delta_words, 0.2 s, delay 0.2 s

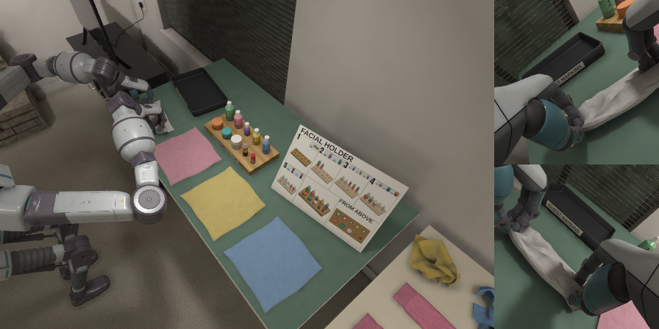R -442 1012 997, 0 100 -1, 72 0 70, 0, tips 24 55 152, 30 74 153, 6 62 154. L -531 1011 1162, -1 100 0, -91 -1 -41, 0, tips 23 -55 152, 31 -73 153, 6 -67 154. Base. Camera 1054, -1 80 60, 100 1 0

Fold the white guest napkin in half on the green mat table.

R right 16 up 46 away 17 tipaway 1 ccw 1 tipright 1t501526488i499488495m501490495 L right 7 up 44 away 12 tipaway 1 ccw 1 tipright 2t502475488i499513495m500510495 B500500500
